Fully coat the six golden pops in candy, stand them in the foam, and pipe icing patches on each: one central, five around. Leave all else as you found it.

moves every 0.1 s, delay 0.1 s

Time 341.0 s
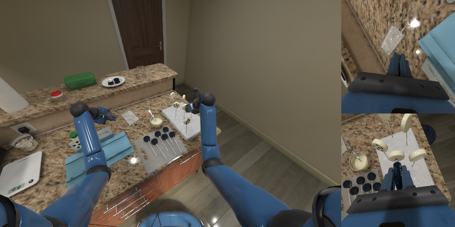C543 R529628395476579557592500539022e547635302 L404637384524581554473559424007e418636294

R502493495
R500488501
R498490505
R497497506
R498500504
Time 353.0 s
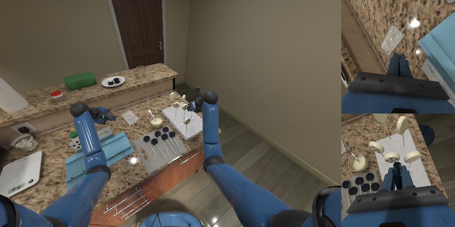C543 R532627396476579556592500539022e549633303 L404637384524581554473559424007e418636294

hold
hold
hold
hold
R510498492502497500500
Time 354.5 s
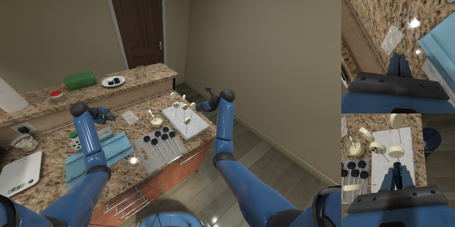C543 R547628397462579548578500562022e561630306 L404637384524581554473559424007e418636294

hold
R500500501
R500500501
hold
hold
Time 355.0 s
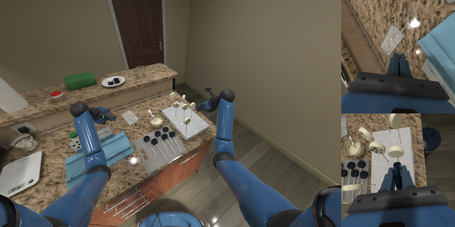C543 R547629398462579548579500562022e560630306 L404637384524581554473559424007e418636293

hold
R498499502
R496499505
R496499506
R496499506
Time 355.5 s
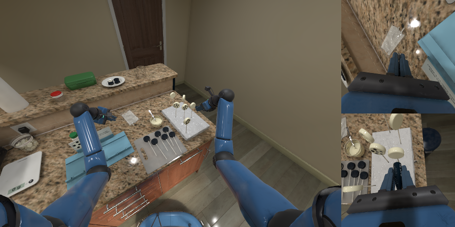C543 R546629399462579548579500562022e560630307 L404637384524581554473559424007e418636294

hold
hold
hold
hold
hold
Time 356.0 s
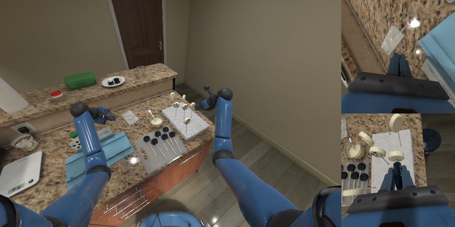C543 R545628400462579548579500562022e559629307 L404637384524581554473559424007e418636294

R499499499
hold
hold
hold
R500500500500500500505
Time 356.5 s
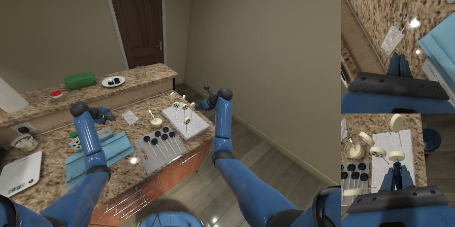C543 R545628400462579548579500562022e559629307 L404637384524581554473559424007e418636294

hold
hold
hold
hold
hold
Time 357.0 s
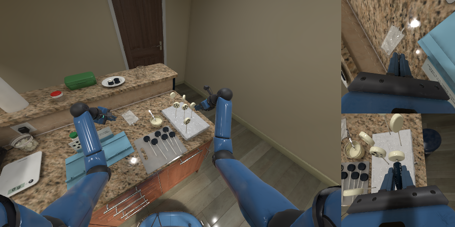C543 R545628400462579548579500562022e559629307 L404637384524581554473559424007e418636294

R500499499500500500508
hold
hold
hold
hold
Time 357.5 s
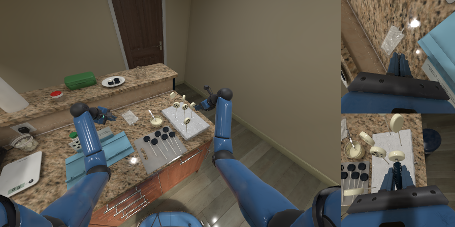C543 R545628400462579548579500562022e559629307 L404637384524581554473559424007e418636294

hold
R503500496
R505498493
R503492496
R500487501
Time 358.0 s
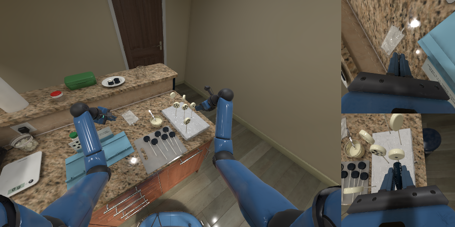C543 R546628399462579548579500562022e560630307 L404637384524581554473559424007e418636293

R497491504
R496497505
R497499504
hold
hold
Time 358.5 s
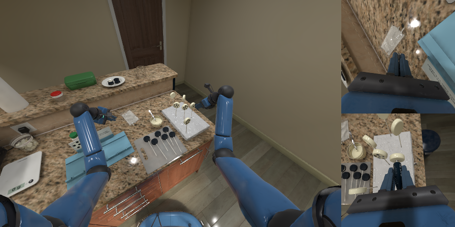C543 R545625400462579548579500562022e560627309 L404637384524581554473559424007e418636293

hold
hold
hold
R500500500500500500505
hold
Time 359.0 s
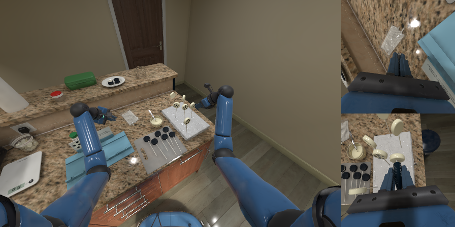C543 R545625400462579548579500562022e559627309 L404637384524581554473559424007e418636294

hold
hold
hold
hold
R500500499500500500508
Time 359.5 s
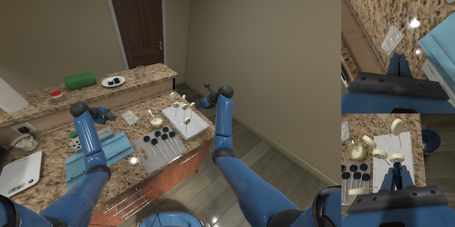C543 R545625400462579548579500562022e559627309 L404637384524581554473559424007e418636294

hold
hold
R500499500
hold
hold
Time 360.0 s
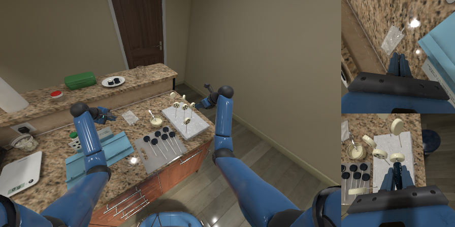C543 R545625400462579548579500562022e559627309 L404637384524581554473559424007e418636294

hold
hold
R503499496
R504500492
R498504491
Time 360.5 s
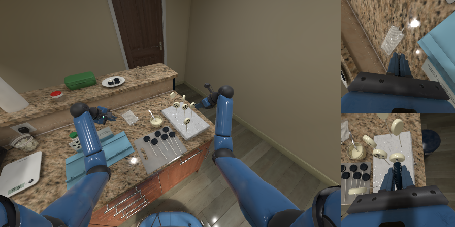C543 R546625400462579548579500562022e560627309 L404637384524581554473559424007e418636293

R490507493
R490506499
R493502504
R497500504
hold
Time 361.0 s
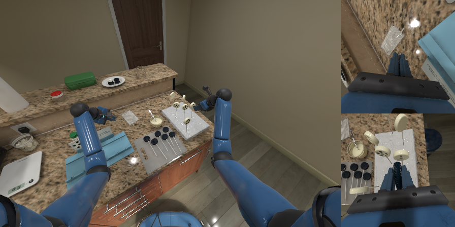C543 R543627398462579548579500562022e558630307 L404637384524581554473559424007e418636294

hold
hold
hold
hold
R500500500500500500505
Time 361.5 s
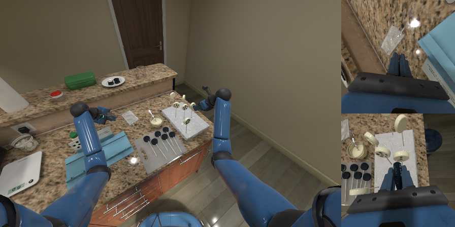C543 R542627398462579548579500562022e558630307 L404637384524581554473559424007e418636294

hold
hold
hold
hold
hold
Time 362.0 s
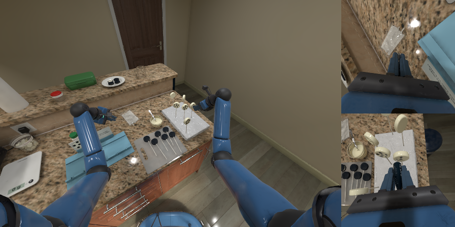C543 R542627398462579548579500562022e558630307 L404637384524581554473559424007e418636294

R500499499500500500508
hold
R500500500
hold
hold
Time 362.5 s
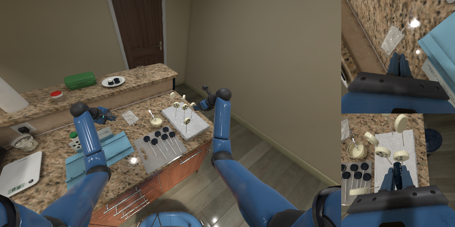C543 R542627398462579548579500562022e558630307 L404637384524581554473559424007e418636294

hold
hold
hold
R502499495
R505500492
